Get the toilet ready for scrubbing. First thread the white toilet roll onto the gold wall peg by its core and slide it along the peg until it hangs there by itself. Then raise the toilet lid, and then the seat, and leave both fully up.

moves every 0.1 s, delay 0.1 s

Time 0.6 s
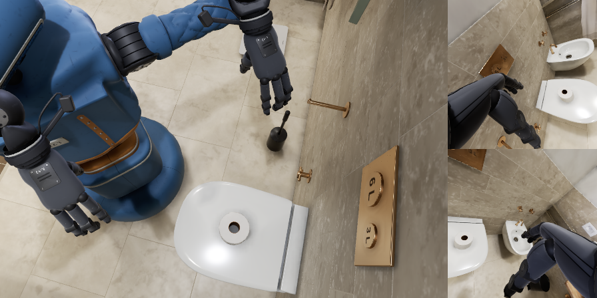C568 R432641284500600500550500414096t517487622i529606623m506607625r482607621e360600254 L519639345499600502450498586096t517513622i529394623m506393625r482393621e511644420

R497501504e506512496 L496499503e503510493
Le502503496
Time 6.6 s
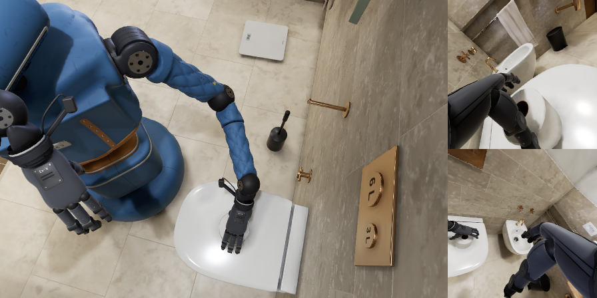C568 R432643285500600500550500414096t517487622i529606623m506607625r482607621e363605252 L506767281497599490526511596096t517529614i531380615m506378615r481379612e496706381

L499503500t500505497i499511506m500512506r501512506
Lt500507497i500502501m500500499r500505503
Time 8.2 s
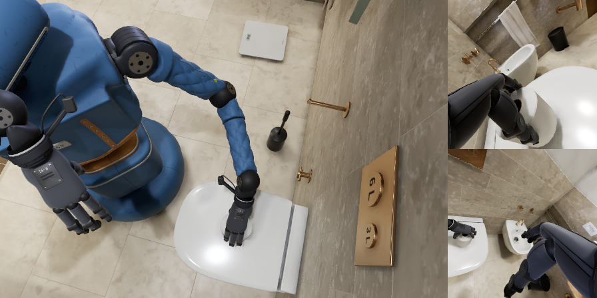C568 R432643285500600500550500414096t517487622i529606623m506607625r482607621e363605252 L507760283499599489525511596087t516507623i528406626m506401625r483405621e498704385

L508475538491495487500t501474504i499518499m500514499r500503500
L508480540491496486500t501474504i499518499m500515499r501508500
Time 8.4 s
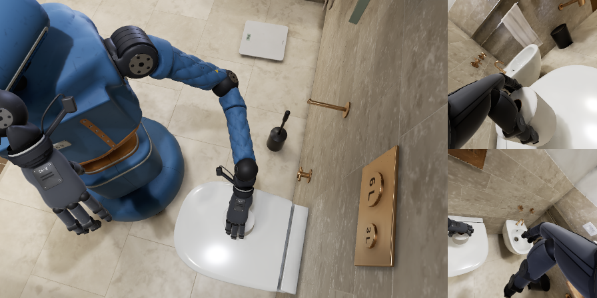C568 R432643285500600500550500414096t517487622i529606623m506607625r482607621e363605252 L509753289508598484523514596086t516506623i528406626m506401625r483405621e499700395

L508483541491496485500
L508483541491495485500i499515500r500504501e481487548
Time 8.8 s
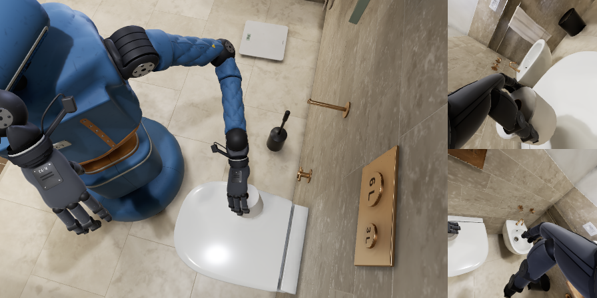C568 R431643285500600500550500414096t517487622i529606623m506607625r482607621e363605252 L513745307530591471521523595083t516505624i528409625m506402624r483408621e495692418

L510485541491495485500
L510485542491495484500
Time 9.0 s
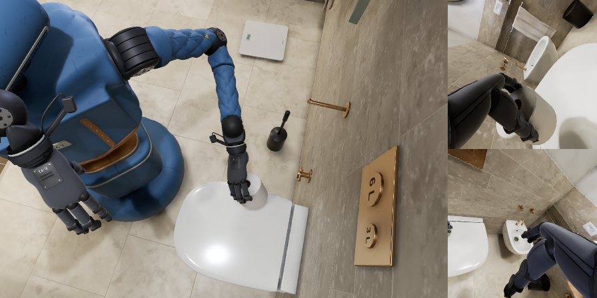C568 R431643285500600500550500414096t517487622i529606623m506607625r482607621e363605252 L516741315540585466520528594082t516505624i528409625m506403624r483408621e488690428

L510485542491494484500
L511486542491494485500t500476503i500515500r500503500
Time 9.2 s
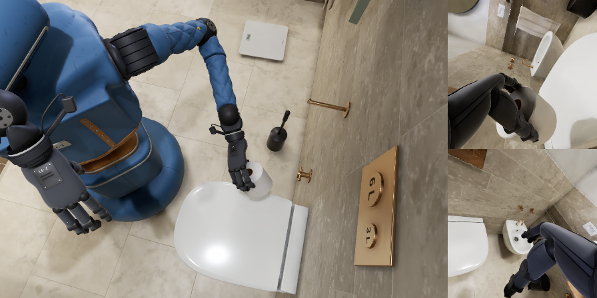C568 R431643285500600500550500414096t517487622i529606623m506607625r482607621e363605252 L518738324551577461520533592082t516505624i528409625m506403624r483408621e479688436

L511486542491494485500i500515500r500503500
L510486542491494485500i500515500m499513500r500503500
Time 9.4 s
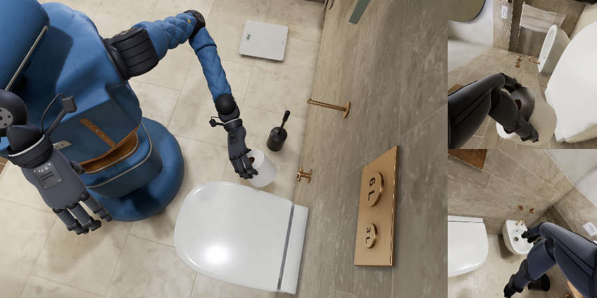C568 R431643285500600500550500414096t517487622i529606623m506607625r482607621e363605252 L521734333561568458521537591082t516505624i528409625m506403624r483409621e470686443

L510485541491495485500t500476503i500515500m499513500r500503500
L510485540491495485500i500515501m499513500r500503500
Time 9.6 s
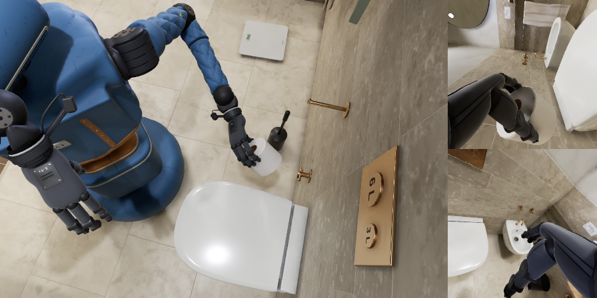C568 R432643285500600500550500414096t517487622i529606623m506607625r482607621e363605252 L524731342569557457521541589083t516505624i528408625m506403624r483408621e461684447

L510485540491494485500i500515501m499513500r500503500
L510486540491494485500i500515500m499513499r500503500
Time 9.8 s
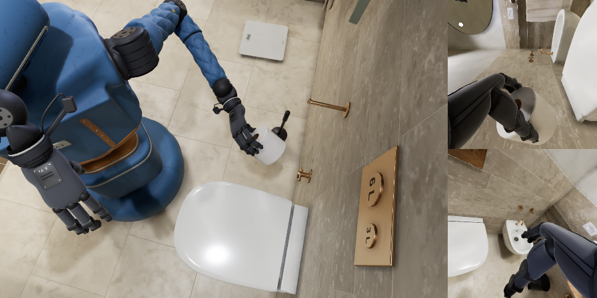C568 R431643285500600500550500414096t517487622i529606623m506607625r482607621e363605252 L527727351577546455523545586083t516505624i528408625m506403624r483408621e455682450

L510486540491495485500t501477503i500516500m499514499r499503500
L511485539491495485500i500516500m499513499r499503500e486504499
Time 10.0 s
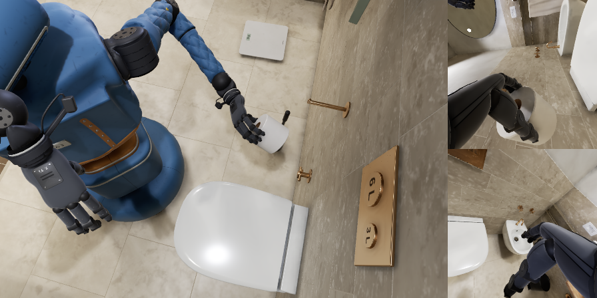C568 R431643285500600500550500414096t517487622i529606623m506607625r482607621e363605252 L529724360583534456524548584083t516505624i528408625m506402625r483408621e449682451

L511485539491495485500i500515501m499513500r499503501e489507497
L510486538491495485500t500477503i500515501m499513500r499503501e491510495
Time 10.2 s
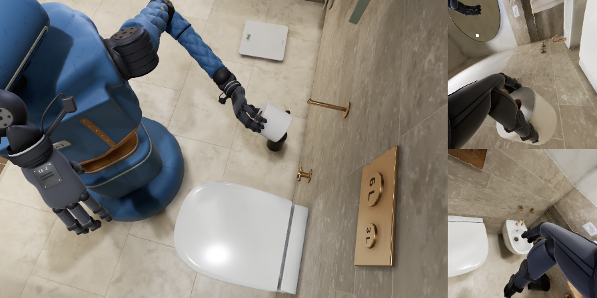C568 R431643285500600500550500414096t517487622i529606623m506607625r482607621e363605252 L532721369588521457527551581083t516505624i528408625m506403624r483408621e445682451

L509487534491495487500i501515500m499513499r499503500e494511494
L508488528493496489500t500478503i501516500m499513499r499502500
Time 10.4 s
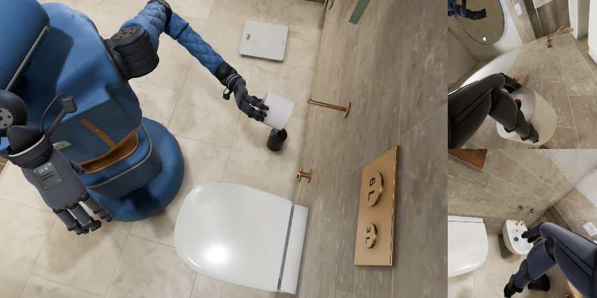C568 R431643285500600500550500414096t517487622i529606623m506607625r482607621e363605252 L535717380591506460531554578083t516505624i528408625m506403625r483408622e442685449

L506490522495497491500i501516500m499513499r499502500
L504493516496497494500i501515500m499513499r499503500
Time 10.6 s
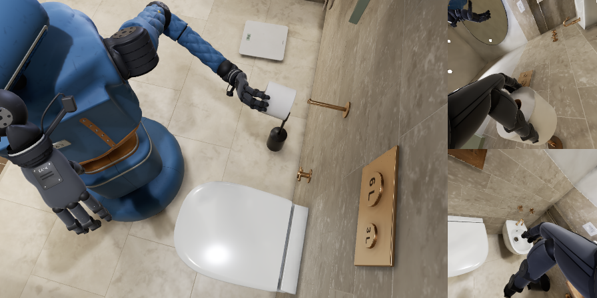C568 R431643285500600500550500414096t517487622i529606623m506607625r482607621e363605252 L536715384592499462533555577083t516506624i528408625m506403625r483408621e442686449

L502495509497498497500i501515500m499513499r499503500
L500497503499499498500i501515500m499513499r499503500
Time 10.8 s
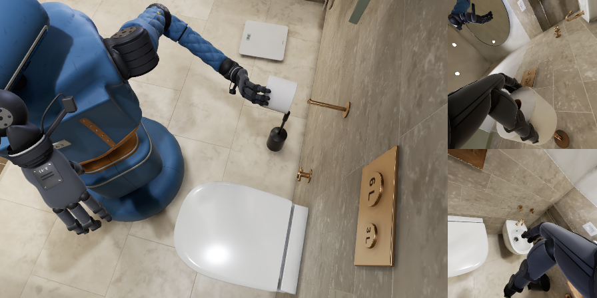C568 R432643285500600500550500414096t517487622i529606623m506607625r482607621e363605252 L538713388593493464534556576083t516506624i528409625m506403624r483408621e442687448

Li501515500m499513499r499503500
L499498500i501515500m499513499r499503501
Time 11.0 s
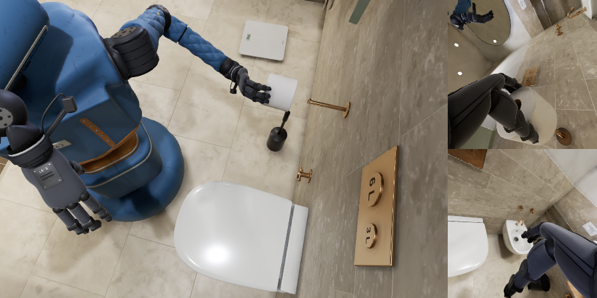C568 R431643285500600500550500414096t517487622i529606623m506607625r482607621e363605252 L538713389593492464534556575084t516506624i528409625m506403624r483409621e442688448

Li501515500m499513499r499503501
Li501515500m499513499r499503501
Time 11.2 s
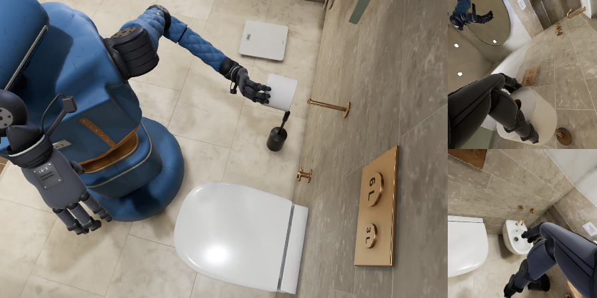C568 R431643285500600500550500414096t517487622i529606623m506607625r482607621e363605252 L538713389593491464534556575083t516506624i528409625m506403624r483409621e442688448

L502499499i501515500m499513499r498501500
L510500497i501515500m499513499r498501500
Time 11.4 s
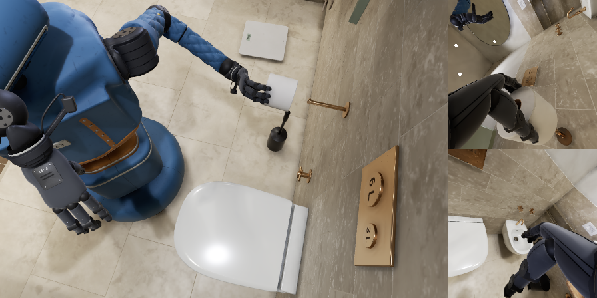C568 R431643285500600500550500414096t517487622i529606623m506607625r482607621e363605252 L538713389593491464534556575083t516506624i528409625m506403624r483409622e442688448

L518501494499501500500i501515500m499513499r498501500
L523501493i501515500m499513499r498502500
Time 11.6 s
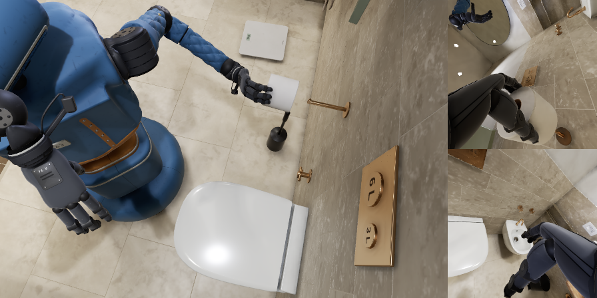C568 R431643285500600500550500414096t517487622i529606623m506607625r482607621e363605252 L540713388593491464534556575083t516506624i528409625m506403624r483408622e444689447

L525500492t501478503i501515500m499513499r498502500
L526499492500500499500i501515500m499513499r498502500
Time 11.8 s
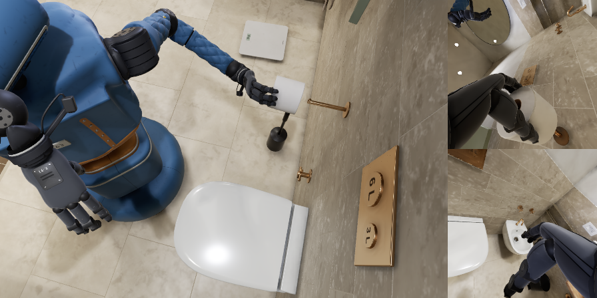C568 R432643285500600500550500414096t517487622i529606623m506607625r482607621e363605252 L545714386593491464535557575084t516506624i528409625m506403624r483408622e449691446

L526498492i502515501m499513500r498502500
L526498493i502515501m499513500r498502500
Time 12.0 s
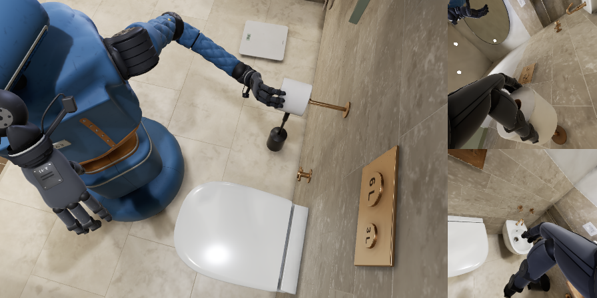C568 R432643285500600500550500414096t517487622i529606623m506607625r482607621e363605252 L551714384593491464535557574083t516506624i528409625m506403624r483408622e454692444

L526498493i502515501m499513500r498502500
L527498493i502515500m498513499r498502500
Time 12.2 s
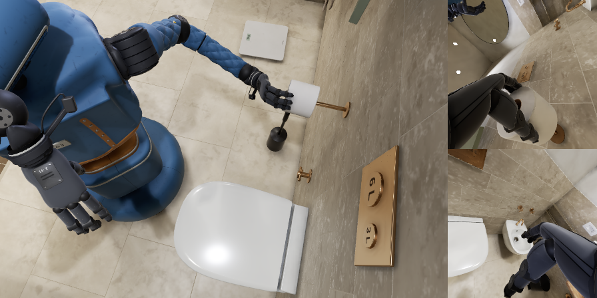C568 R432643285500600500550500414096t517487622i529606623m506607625r482607621e363605252 L557714383593490463535557574083t516505624i528408625m506403625r483408622e459694441

L527498493i502516500m498513499r498502500
L526498492i502515500m498513499r498502500
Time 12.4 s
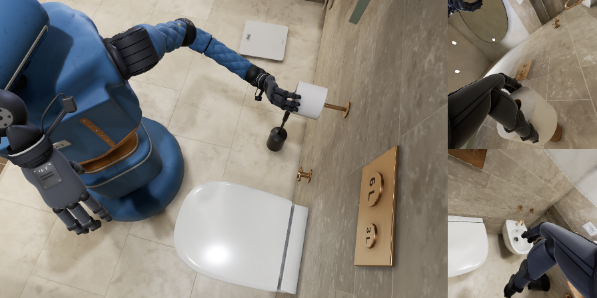C568 R431643285500600500550500414096t517487622i529606623m506607625r482607621e363605252 L564714381593490463535557574083t516505624i528408625m506403625r483408622e465694439

L525498493i502515500m498513499r498503500
L523500494i502515500m498513499r498503500
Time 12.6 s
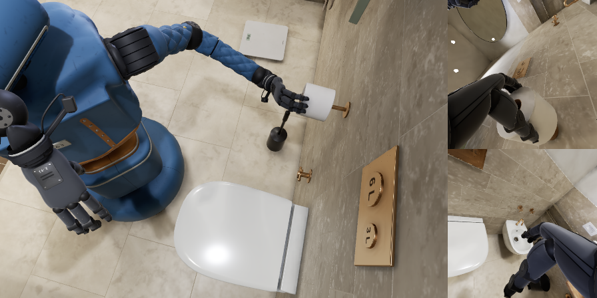C568 R432643285500600500550500414096t517487622i529606623m506607625r482607621e363605252 L570714379593490463535557574083t516506624i528408625m506403625r483408622e470695436

L520503494i502515500m498513499r498503500
L514506496i502515500m498513499r498503500
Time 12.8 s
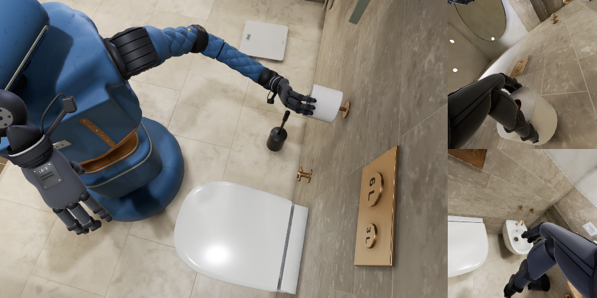C568 R432643285500600500550500414096t517487622i529606623m506607625r482607621e363605252 L575715378593490463535557574083t516506624i528408625m506403625r483408622e475696433

L508506498i502515501m498513500r498503501
L503503499i502515501m498513500r498503501
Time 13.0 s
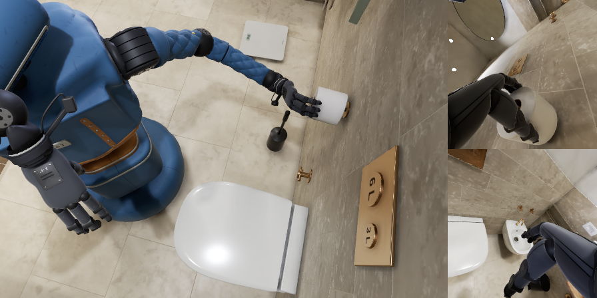C568 R432643285500600500550500414096t517487622i529606623m506607625r482607621e363605252 L579716377593490463535557574083t516506624i528409625m506403624r483409622e479697430

Li502515500m498513499r498502500
L499498500i502515500m498513499r498501500
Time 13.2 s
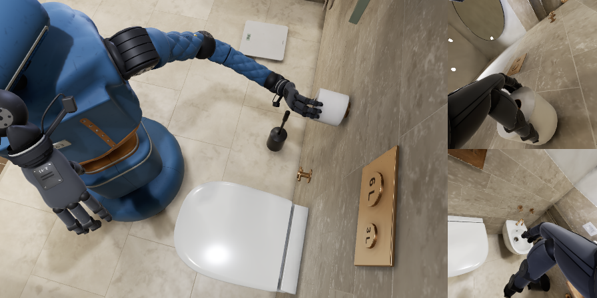C568 R432643285500600500550500414096t517487622i529606623m506607625r482607621e363605252 L580718377593490464535557574083t516506624i528408625m506403625r483409622e480697428

Li502515500m498513499r498501500
Lt500486503i501510501m499508500r499501500
L499499500t500497501i501502500m500502500
Lt501500500i500499500m500499500r500499500
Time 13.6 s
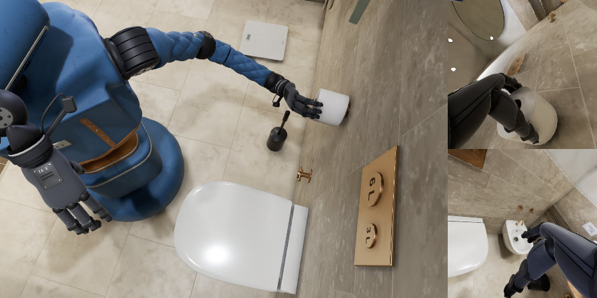C568 R431643285500600500550500414096t517487622i529606623m506607625r482607621e363605252 L580718376593491464535557575086t516508623i528408625m506402625r483408622e480697428

L499499501t500498500i500499500m500499500r500499500
Lt500498500i500499500m500499500r500498500
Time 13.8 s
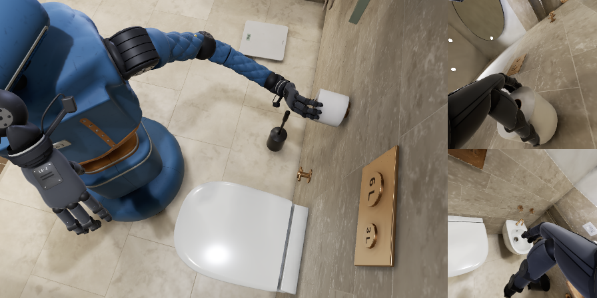C568 R431643285500600500550500414096t517487622i529606623m506607625r482607621e363605252 L580718376593490464535557574090t517510623i528406624m506400624r483407622e480697428

Lt499500500i500499500m500499500r500498500
Lt500505498i501492500m500494500r499490500
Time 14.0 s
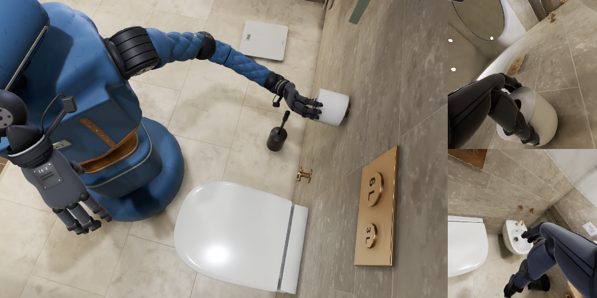C568 R431643285500600500550500414096t517487622i529606623m506607625r482607621e363605252 L580718377593490464535557574090t516509623i528405624m506399625r483406622e480697428

Lt500512495i502483496m500487498r499486498
Lt501518491i502478492m500483494r499485496
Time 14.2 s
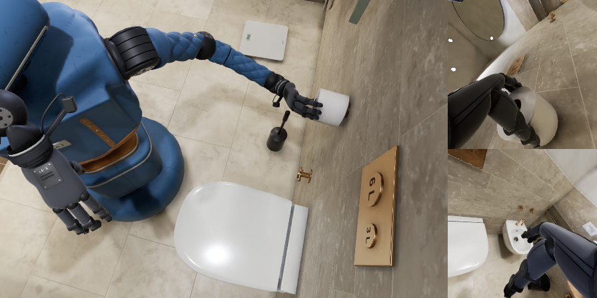C568 R432643285500600500550500414096t517487622i529606623m506607625r482607621e363605252 L580718377593490464535557575096t516512622i529399624m506396625r483400622e480697428

Lt501521488i502484491m500485491r498482490
Lt500510495i501489493
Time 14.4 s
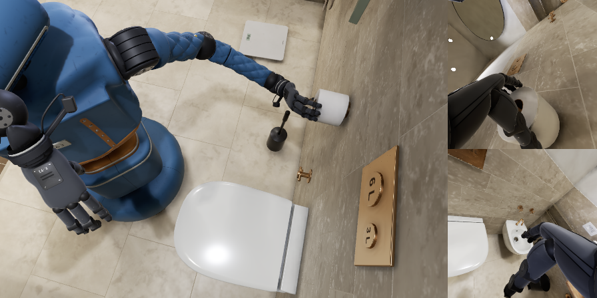C568 R431643285500600500550500414096t517487622i529606623m506607625r482607621e363605252 L580718377593490464535557575096t517525616i530385619m506385621r482391619e480697428

Lt500501500i500496496
L496498501t500496503i500499498
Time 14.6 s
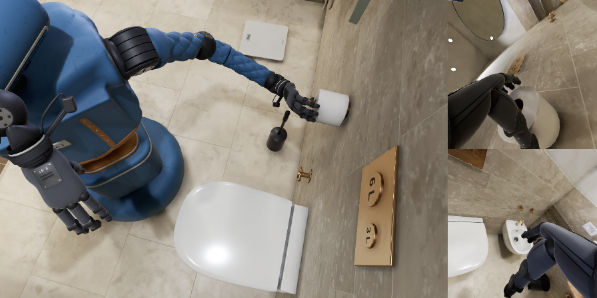C568 R431643285500600500550500414096t517487622i529606623m506607625r482607621e363605252 L580718377593490464535557575096t517531613i531380615m506379616r481381613e480697428

L489498503r500499500
L480498505r500499500
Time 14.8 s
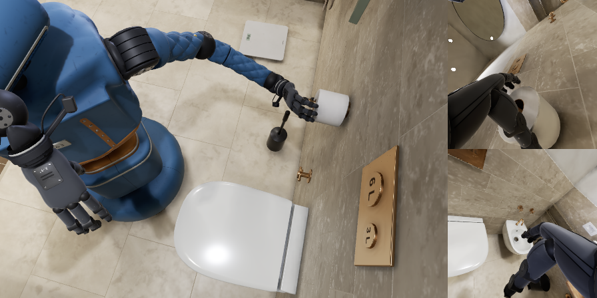C568 R432643285500600500550500414096t517487622i529606623m506607625r482607621e363605252 L579718377593491464535557575096t517527615i531380614m506379615r481379612e480697428

L470498508e477497518
L464498510e472496520
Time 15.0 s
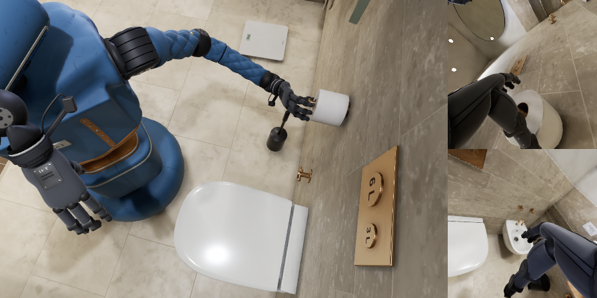C568 R432643285500600500550500414096t517487622i529606623m506607625r482607621e363605252 L574718378593491464535557575096t517528615i531380614m506379615r481379612e476697431

L462498511e469496518
L466498509e473496514
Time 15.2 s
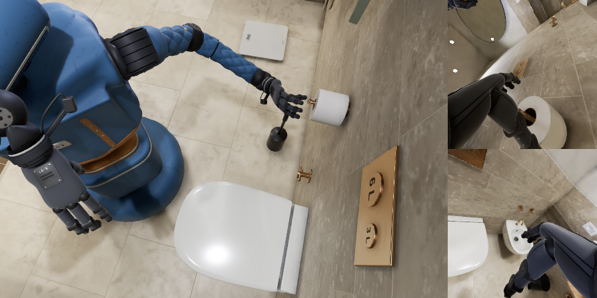C568 R431643285500600500550500414096t517487622i529606623m506607625r482607621e363605252 L566718380593491464535557575096t517528615i531380614m506379615r481379612e470696436

L480498505
hold
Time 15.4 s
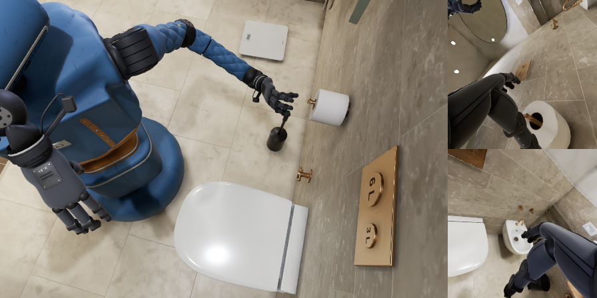C568 R431643285500600500550500414096t517487622i529606623m506607625r482607621e363605252 L559718382593491464535557575096t517528615i531380614m506379615r481379612e463695439

hold
hold
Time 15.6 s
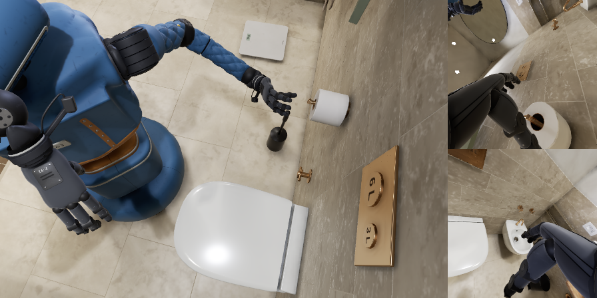C568 R432643285500600500550500414096t517487622i529606623m506607625r482607621e363605252 L559718382593491464535557575096t517528615i531380614m506379615r481379612e462695440

Lt501499500i500499500
Lt522484506i501495497m500497500r500499500
Lt554452501i501488492m500487498r499495498
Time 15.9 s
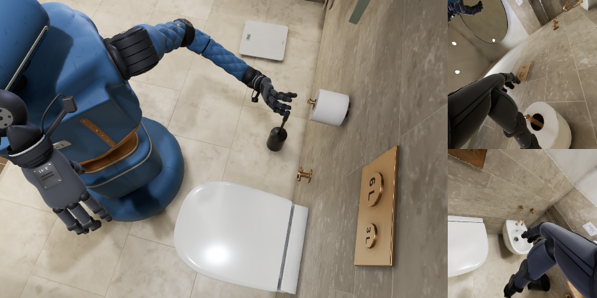C568 R432643285500600500550500414096t517487622i529606623m506607625r482607621e363605252 L559718382593490464535557575096t518527616i531379614m506378615r481379612e462695440

Lt562418483i502482486m500480494r499486493
Lt534399461i501487490m500475488r498484490
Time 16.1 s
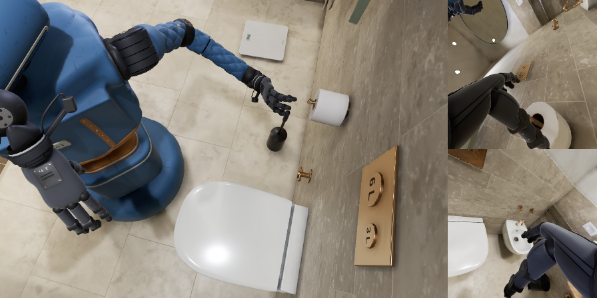C568 R432643285500600500550500414096t517487622i529606623m506607625r482607621e363605252 L559718382593490464535557575096t541513620i531375611m506374615r480377611e462695440

Lt494413458i501491492m500484490r498484488
Li501495494m500492494
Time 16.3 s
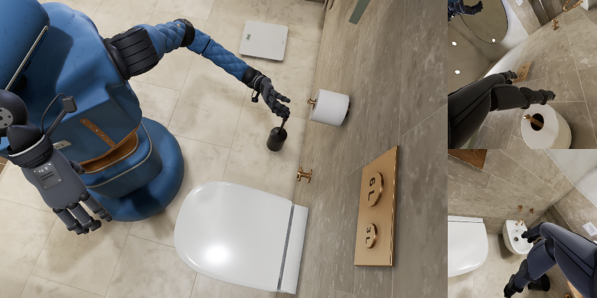C568 R432643285500600500550500414096t517487622i529606623m506607625r482607621e363605252 L559718382593490464535557575075t585452602i533363602m506358610r479366606e462695440

Li500497497m500496497r500497497
Lt491498502i498513513m500509508r500504504
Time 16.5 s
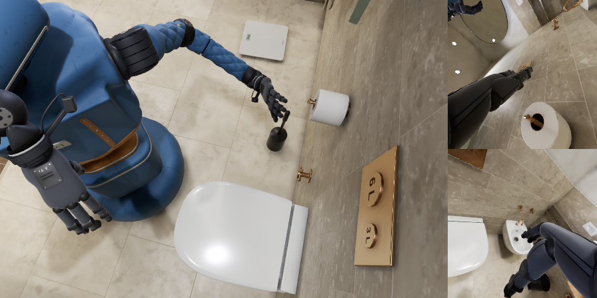C568 R431643285500600500550500414096t517487622i529606623m506607625r482607621e363605252 L559718382593491464535557574032t568403576i533359598m506350604r478357598e462695440

Lt492513510i495546529m500552522r503532519
Lt486528513i492577528m500595502r507580510
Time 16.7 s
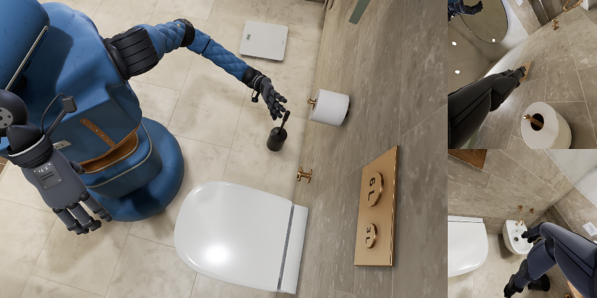C568 R431643285500600500550500414096t517487622i529606623m506607625r482607621e363605252 L559718382593490464535557574029t563401576i533360600m506350604r478359600e462695440

Lt475540507i492575513m500590467r508592476
Lt467543497m500555452r505566451
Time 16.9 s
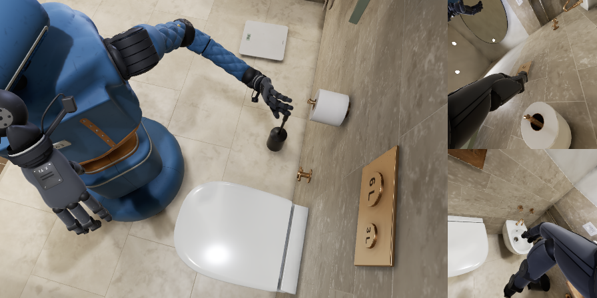C568 R431643285500600500550500414096t517487622i529606623m506607625r482607621e363605252 L559718382593491464535557575000t557412584i528400625m506402624r482393618e462695440

Lt476530496m500517467r501525458
Lt487515495i499506498
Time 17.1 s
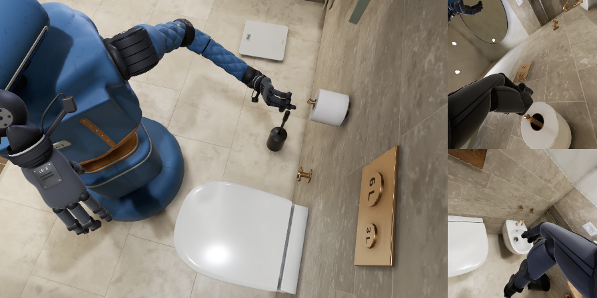C568 R432643285500600500550500414096t517487622i529606623m506607625r482607621e363605252 L559718382593491464535557575000t539439587i524443627m506453588r487455587e462695440

Li500499500m500501496r500501494
L496500499501501499500t497501497m500500498
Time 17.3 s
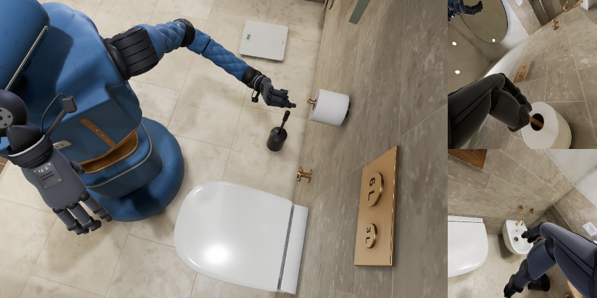C568 R431643285500600500550500414096t517487622i529606623m506607625r482607621e363605252 L559718382593490464535557575000t528454585i524449625m506456577r487459569e462695440

L488507496505504495500t497502498i500502500
L480514494510508490500
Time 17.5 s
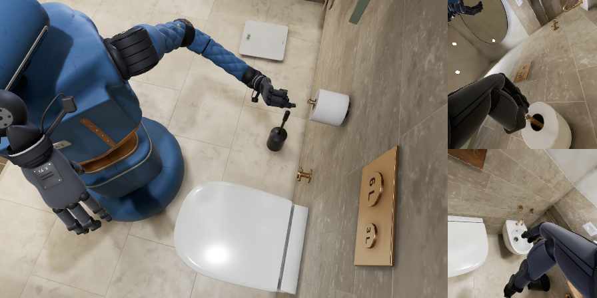C568 R431643285500600500550500414096t517487622i529606623m506607625r482607621e363605252 L559718382592490463536556575000t526454582i524450624m506456575r487460567e462695440

L474519491513511487500i500502499
L470522489515513485500i500502499
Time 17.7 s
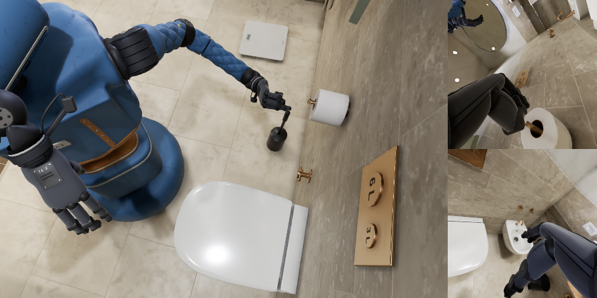C568 R431643285500600500550500414096t517487622i529606623m506607625r482607621e363605252 L554722380589487457544548576000t524455581i524451625m506456575r487460567e463695440

L468522488517514484500
L467523487517515483500
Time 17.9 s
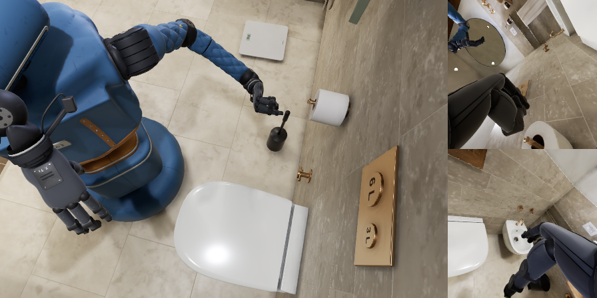C568 R431643285500600500550500414096t517487622i529606623m506607625r482607621e363605252 L548727378583482447556533576000t523456581i524453623m506456575r487460567e464695439

L467524487517515483500
L467523487517515483500
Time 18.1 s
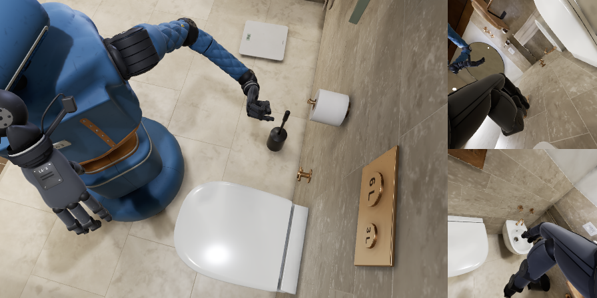C568 R431643285500600500550500414096t517487622i529606623m506607625r482607621e363605252 L540732374574480436567516572000t523456581i524453624m506456575r487460567e465694439

L467522488518515483500
L468522488518515484500
